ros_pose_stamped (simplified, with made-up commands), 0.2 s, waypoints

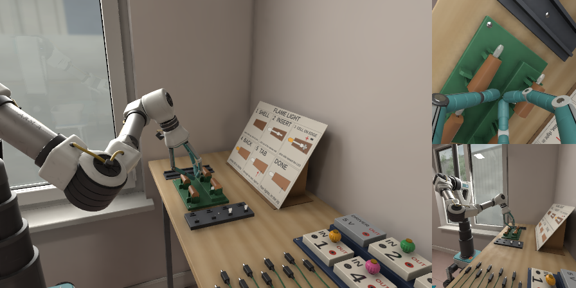R 612 -20 55, 40 3 -91, 91 7 40, 3, tips 0 -13 200, 5 2 197, -5 2 198. Base. Camera 347 -911 492, 34 88 -33, 94 -35 0
pose: {position: {x: 0.6116, y: -0.0201, z: 0.0545}, orientation: {x: 0.665, y: 0.718, z: 0.150, w: 0.142}}
gripper: {position: 0.0034}
thumb: {thumb_x: 0.0000, thumb_y: -0.0133, thumb_z: 0.1999}
index: {index_x: 0.0049, index_y: 0.0024, index_z: 0.1972}
middle: {middle_x: -0.0052, middle_y: 0.0020, middle_z: 0.1976}
base: {forward: 0.0000, left: 0.0000, turn_left: 0.000}

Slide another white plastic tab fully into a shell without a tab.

pose: {position: {x: 0.6125, y: -0.0198, z: 0.0524}, orientation: {x: 0.668, y: 0.715, z: 0.153, w: 0.141}}
gripper: {position: 0.0000}
thumb: {thumb_x: 0.0000, thumb_y: -0.0137, thumb_z: 0.1998}
index: {index_x: 0.0004, index_y: 0.0018, index_z: 0.1957}
middle: {middle_x: -0.0018, middle_y: 0.0016, middle_z: 0.1966}
base: {forward: 0.0000, left: 0.0001, turn_left: 0.000}
